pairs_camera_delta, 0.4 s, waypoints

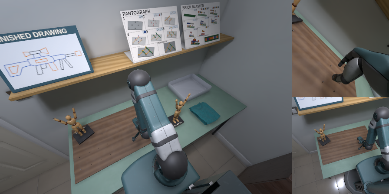R -79 232 896, -9 47 88, -46 -80 38, 18, tips 15 23 125, 16 70 125, 6 43 74. Base. Head -28 47. Camera 947, 0 -68 -73

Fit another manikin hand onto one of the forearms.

position x=+112 y=+64 z=+44 rotation rx=-4.2 ry=+12.7 rz=-20.0 grip=-1 thumb thumb_x=+0 thumb_y=+1 thumb_z=+0 index index_x=+0 index_y=+0 index_z=+0 middle middle_x=+0 middle_y=+0 middle_z=+0 | base forward=+0 left=+0 turn_left=+0.0
